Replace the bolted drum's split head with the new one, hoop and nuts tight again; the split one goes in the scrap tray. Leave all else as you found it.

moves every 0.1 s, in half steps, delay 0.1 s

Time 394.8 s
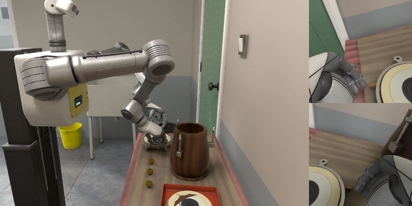C516 R500627515504594534596506473032t515526634i526575635m507575635r489544571e500516454 L503627570500594466401494484032t515473634i525425635m506425635r489456571e441521638

hold
R498498496 L498498496
hold
L498498496
R498498498
hold
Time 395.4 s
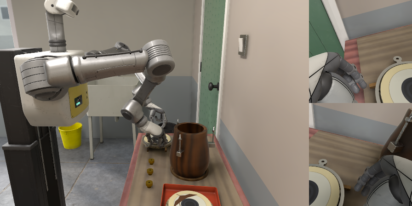C516 R500627515504594534596506473032t515526634i526575635m507575635r489544571e500516454 L503627570500594466401494484032t515473634i525425635m506425635r489456571e441521638

hold
R498510500 L498510498
R496522500 L496522498
R498528502 L498528496
R498530504 L497530494
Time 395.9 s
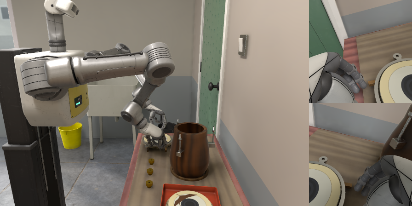C516 R500631515504594534596506473032t515526634i526575635m507575635r489544571e500519455 L503631570500594466401494484032t515473634i525425635m506425635r489456571e443524638

R498530502 L497530492
R498528502 L497528492
R497516508 L497516488
R499504512 L498504486
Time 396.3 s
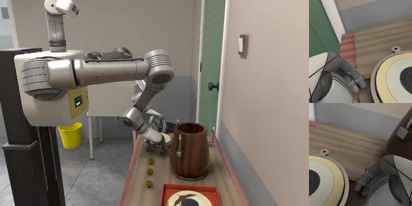C516 R500637517504594534596506473032t515526634i526575635m507574635r489544571e500525457 L503637569500594466401494484032t515473634i525425635m506425635r489456571e445529637

R498500514 L496500482
R498500514 L496500480m501499501
R499500512 L496500482
R499498508 L496500486t500501500
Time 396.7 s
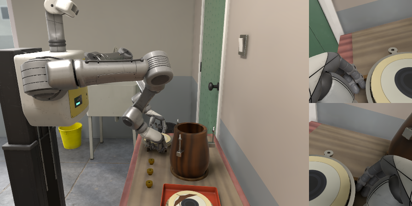C516 R500637520504594533596505473032t515526634i526575635m507574634r489544571e499525459 L503637566500594466401495484031t515473634i525425635m507426634r489456571e446531637

R498490504m500502501 L497492490
R498480502t500502500i500499500m500500501 L497482492m501498502
R498468502t500503500m500499500r500500497 L497468492m500499501e502478498
R498462502t500503500i500498500 L497460492i501500500
